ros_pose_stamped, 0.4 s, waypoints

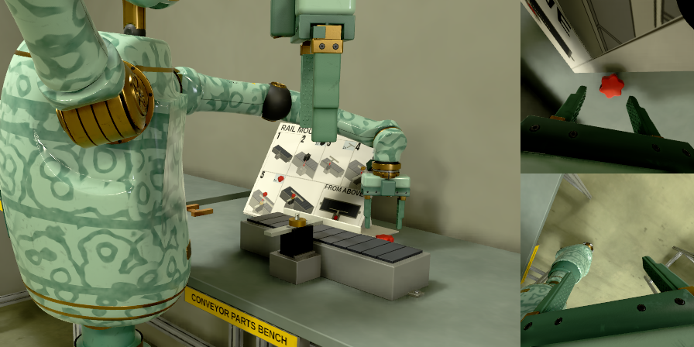R 323 -497 390, 0 0 -100, 0 -100 0, 110. L 590 366 61, -1 -2 -100, 100 -3 -1, 66. Base. Camera 260 -1065 442, 2 98 -18, 100 -2 2
right_pose: {position: {x: 0.3228, y: -0.4975, z: 0.3897}, orientation: {x: 1.000, y: 0.000, z: 0.000, w: 0.001}}
right_gripper: {position: 0.1100}
left_pose: {position: {x: 0.5903, y: 0.3663, z: 0.0614}, orientation: {x: 0.718, y: 0.696, z: -0.009, w: 0.005}}
left_gripper: {position: 0.0659}
base: {forward: 0.0000, left: 0.0000, turn_left: 0.000}

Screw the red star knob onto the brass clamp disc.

right_pose: {position: {x: 0.3220, y: -0.4975, z: 0.3898}, orientation: {x: 1.000, y: 0.000, z: 0.000, w: 0.000}}
left_pose: {position: {x: 0.5975, y: 0.3718, z: 0.0203}, orientation: {x: 0.721, y: 0.693, z: -0.004, w: 0.005}}
